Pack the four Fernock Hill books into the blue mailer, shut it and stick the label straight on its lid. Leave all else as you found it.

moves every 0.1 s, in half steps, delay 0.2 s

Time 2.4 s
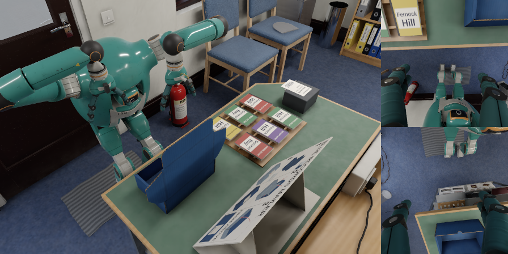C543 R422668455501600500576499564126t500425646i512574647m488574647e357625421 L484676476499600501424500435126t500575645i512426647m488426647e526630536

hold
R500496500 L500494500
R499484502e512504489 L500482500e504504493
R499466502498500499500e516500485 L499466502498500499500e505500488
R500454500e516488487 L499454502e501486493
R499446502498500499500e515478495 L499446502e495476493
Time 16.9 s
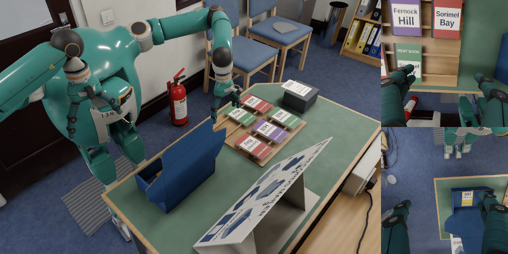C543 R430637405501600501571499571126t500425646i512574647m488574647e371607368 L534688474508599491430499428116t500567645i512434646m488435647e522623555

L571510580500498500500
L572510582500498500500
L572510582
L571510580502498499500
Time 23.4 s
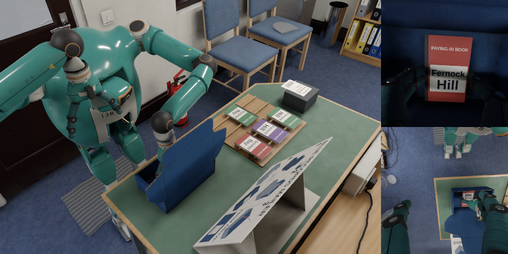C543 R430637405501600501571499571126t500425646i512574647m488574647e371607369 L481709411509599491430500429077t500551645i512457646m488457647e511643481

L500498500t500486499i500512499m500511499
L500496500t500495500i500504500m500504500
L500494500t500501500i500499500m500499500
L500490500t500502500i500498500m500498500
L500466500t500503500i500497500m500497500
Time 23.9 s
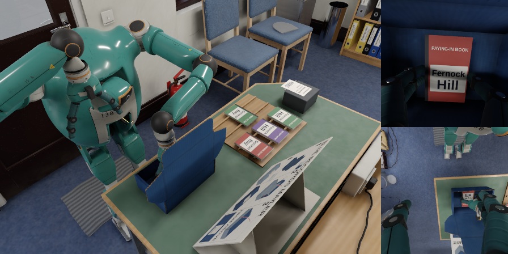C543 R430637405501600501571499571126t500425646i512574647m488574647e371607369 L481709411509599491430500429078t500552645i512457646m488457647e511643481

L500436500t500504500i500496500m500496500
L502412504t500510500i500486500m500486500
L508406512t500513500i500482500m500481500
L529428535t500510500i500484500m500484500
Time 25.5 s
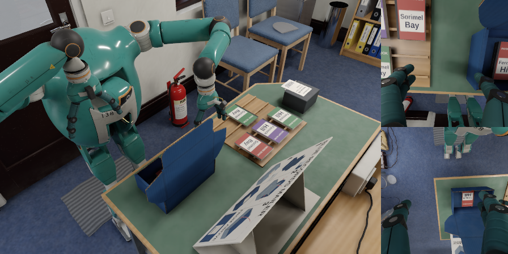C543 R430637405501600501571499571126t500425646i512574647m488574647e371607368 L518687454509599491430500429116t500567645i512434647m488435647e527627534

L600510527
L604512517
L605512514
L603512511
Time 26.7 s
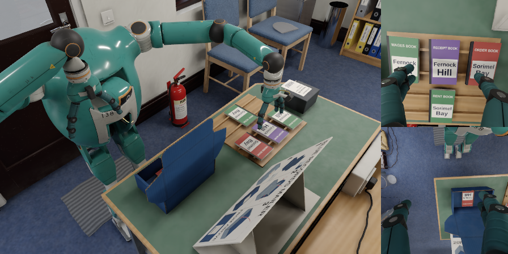C543 R430637405501600500571499571126t500425646i512574647m488574647e371607368 L576693465508599491430499429116t500567645i512434647m488435647e527632530

hold
hold
hold
L497520499t500491500i500508500m500507500
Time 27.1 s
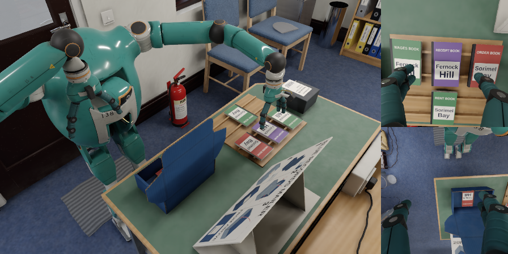C543 R430637405501600501571499571126t500425646i512574647m488574647e371607368 L577693465509599491430500429116t500567645i512434647m488435647e527632531

L496542500500498500500t500488500i500512500m500511500
L494558501t500489500i500512500m500511500
L496558500500498500500t500493500i500512500m500511500
L497546499t500496500i500512500m500511500
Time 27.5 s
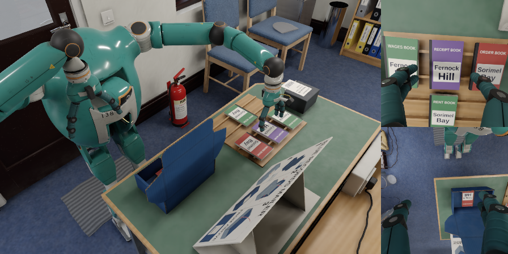C543 R430637405501600501571499571126t500425646i512574647m488574647e371607368 L576700465509599491430500428095t500557645i512444647m488444647e527636531

L500532500t500496500i500510500m500511500
L500518500t500494500i500505500m500504500
Lt500492500i500499500m500504500
Lt500500501i500503500m500502500
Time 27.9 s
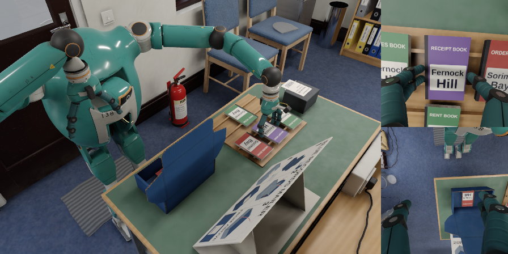C543 R430637405501600501571499571126t500425646i512574647m488574647e371607368 L575707465509599491431500428080t500552645i512455647m488455647e527639530

Lt500494501i500510500m500508500
Lt500487500i500515499m500513499
Lt500485500i500514499m500513499
L500496500t500481498i500516498m500515498
L500470500i500516498m500515498
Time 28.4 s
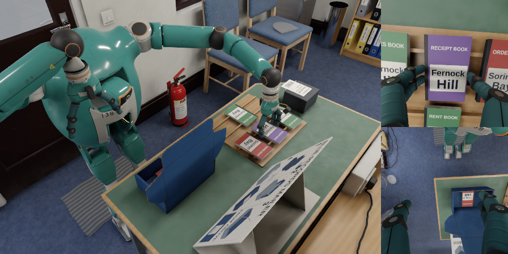C543 R430637405501600501571499571126t500425646i512574647m488574647e371607368 L575708465509599491431500428077t500551646i512457647m488457647e527639530

L495440498
L472424495
L445426494e499454527
L420448492
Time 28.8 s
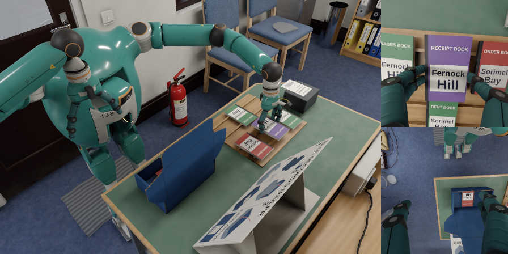C543 R430637405501600501571499571126t500425646i512574647m488574647e371607368 L573697465509599491431500428077t500551645i512457646m488457647e527634533

L403472489
L394488488501502502500
L396488488
L394488488
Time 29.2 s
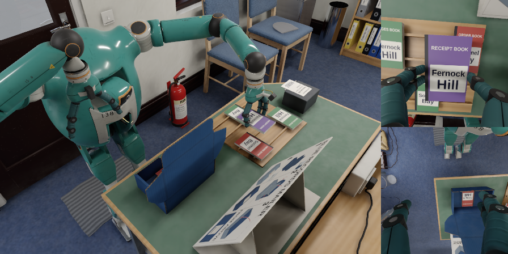C543 R430637405501600501571499571126t500425646i512574647m488574647e371607368 L553690463509599491430500428077t500551645i512457646m488457647e527628539

L392488485
L396490479
L399492466501502502500
L407494450
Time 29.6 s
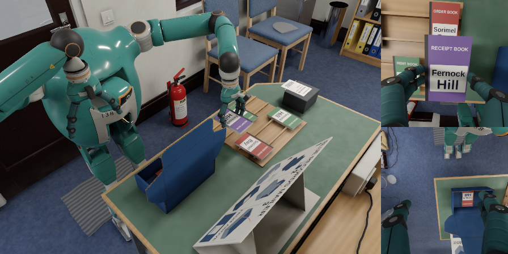C543 R430637405501600501571499571126t500425646i512574647m488574647e371607368 L531687460509599492430500428077t500551645i512457646m488457647e526627539

L413496438
L421500428e499506410
L428502423
L431502419498500501500
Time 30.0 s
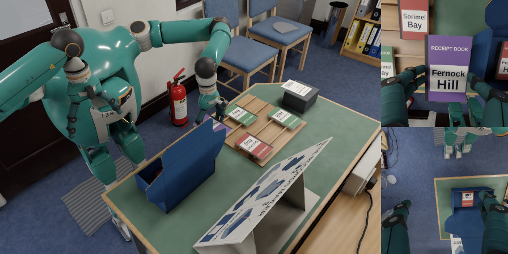C543 R430637405501600500571499571126t500425646i512574647m488574647e371607368 L512687447509599492430500429077t500551645i512457646m488457647e527628524

L430502417
L432500417
L433502418
L433502420
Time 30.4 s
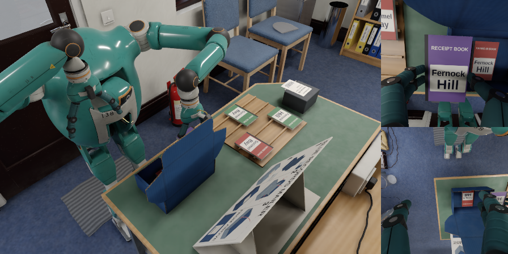C543 R430637405501600500571499571126t500425646i512574647m488574647e371607369 L497687430508599492430500429077t500551645i512457646m488457647e523631502

L435502424
L445500437
L460500454
L480500476
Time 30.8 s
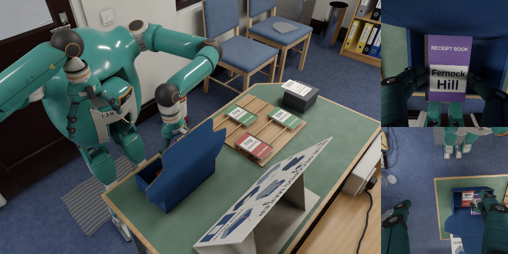C543 R430637405501600500571499571126t500425646i512574647m488574647e371607369 L483688414508599492430500429077t500551645i512457646m488457647e514631484

hold
hold
hold
L500526500
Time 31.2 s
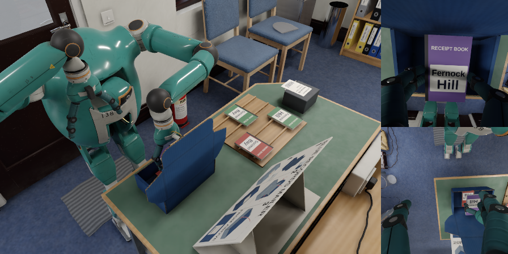C543 R430637405501600501571499571126t500425646i512574647m488574647e371607368 L481688411509599491430500429077t500551645i512457646m488457647e512631481

L500554500
L501572502
L500572500
L500562500
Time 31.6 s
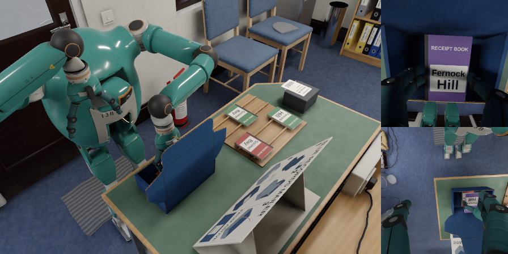C543 R430637405501600501571499571126t500425646i512574647m488574647e371607368 L481697411508599491430500429077t500551645i512457646m488457647e512637481

L500542500
L500520500
hold
hold
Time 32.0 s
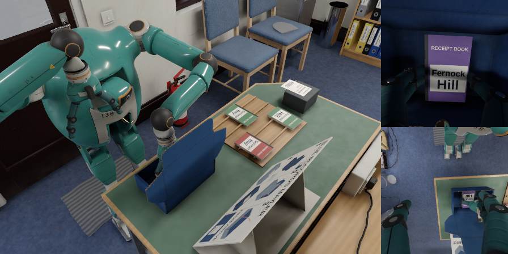C543 R430637405501600501571499571126t500425646i512574647m488574647e371607368 L481707411508599491430500429077t500551645i512457646m488457647e511642481

Lt500486500i500512499m500511499
L500498500t500495500i500504500m500504500
L500496500t500501500i500499500m500499500
L500488500t500502500i500498500m500498500
L500462500t500503500i500497500m500497500
L503432501t500504500i500496500m500496500
L509412511t500510500i500486500m500486500
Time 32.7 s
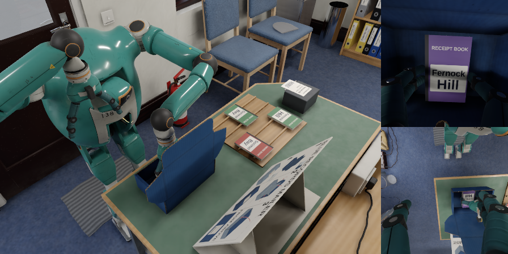C543 R430637405501600501571499571126t500425646i512574647m488574647e371607368 L481705411508599491430500429081t500553645i512455647m488455647e511640481

L520412526t500516500i500481500m500481500
L543440551t500507501i500484500m500484500
L561474573t500504500
L571496584
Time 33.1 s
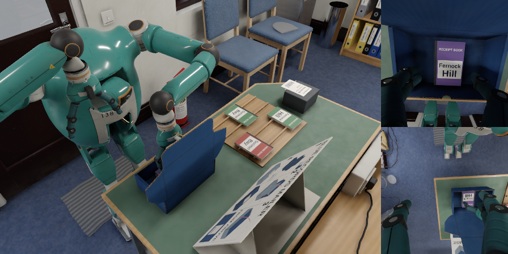C543 R430637405501600501571499571126t500425646i512574647m488574647e371607369 L484687414509599491430499429110t500566645i512440647m488440647e516631487

L571500584
L571502584
L572502586
L571502584
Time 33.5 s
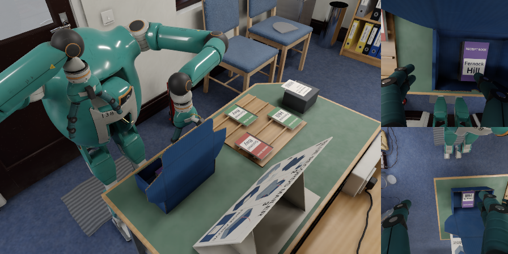C543 R430637405501600501571499571126t500425646i512574647m488574647e371607368 L499686432508599491430499429115t500567646i512435647m488435647e525630509

L573502584e509484599
L577502579e501482596
L581504573e496486588
L588504564
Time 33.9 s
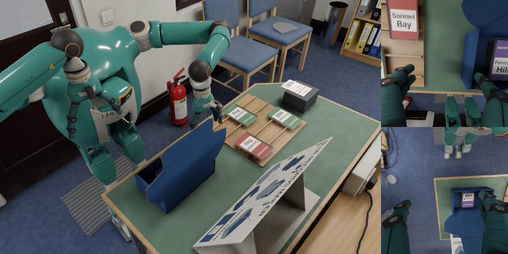C543 R430637405501600501571499571126t500425646i512574647m488574647e371607368 L515686451508599491430499429116t500567646i512435647m488435647e527627531

L595508556502502499500
L600506547
L602506542
L605508538
